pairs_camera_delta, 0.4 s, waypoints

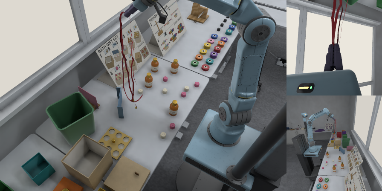R -53 -288 763, -67 29 69, -12 87 -48, 0. Base. Camera 1093, 1 -65 -76

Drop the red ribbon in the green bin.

position x=-81 y=-18 z=-42 rotation rx=+10.6 ry=-16.4 rz=+7.6 grip=-1
